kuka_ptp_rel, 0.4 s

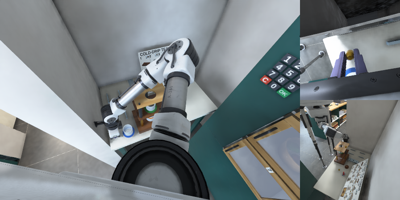R joints 10 105 -125 134 76 -47 3, 446 251 784, -7 12 -99, 86 51 0, 19. Torso joints 667. Base. Head 9 54. Camera 242 12 1449, 58 10 -81, 16 -99 0

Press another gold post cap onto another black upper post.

PTP_REL {A1 8.48, A2 3.01, A3 15.95, A4 4.42, A5 13.46, A6 -9.34, A7 -6.88}
GRIP(0.0)
